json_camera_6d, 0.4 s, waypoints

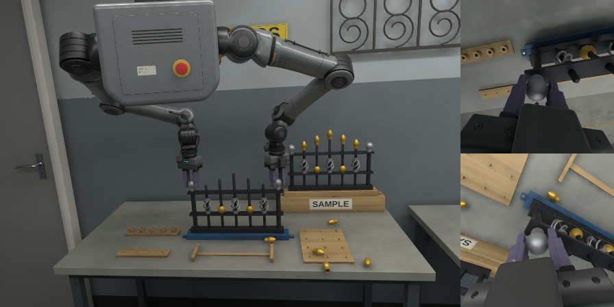R 194 121 1422, 6 97 23, -86 17 -48, 34. L -162 131 1470, 6 97 24, 87 7 -48, 34. Base. Camera 1468, -6 -97 -24
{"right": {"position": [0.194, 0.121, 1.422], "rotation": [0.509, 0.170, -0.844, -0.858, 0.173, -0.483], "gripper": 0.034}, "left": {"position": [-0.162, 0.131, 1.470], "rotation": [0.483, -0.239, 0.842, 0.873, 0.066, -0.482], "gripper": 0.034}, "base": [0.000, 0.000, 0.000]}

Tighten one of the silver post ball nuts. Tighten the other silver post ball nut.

{"right": {"position": [0.194, 0.121, 1.422], "rotation": [0.021, 0.232, -0.973, -0.998, 0.065, -0.006], "gripper": 0.023}, "left": {"position": [-0.162, 0.131, 1.469], "rotation": [0.889, -0.161, 0.428, 0.453, 0.186, -0.872], "gripper": 0.023}, "base": [0.000, 0.000, 0.000]}
